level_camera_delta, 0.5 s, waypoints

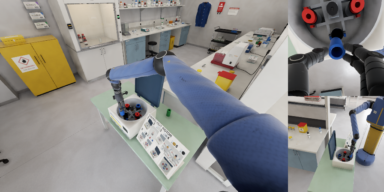R -214 770 744, 2 100 -1, 47 -2 -88, 34, tips 0 -29 176, 15 28 178, -15 28 178. Base. Head -11 40. Camera 1023, 0 65 76, 100 0 0

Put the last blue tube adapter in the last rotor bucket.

R515504505500500500485t500513496i500489496m500490497 B500500500 E501500
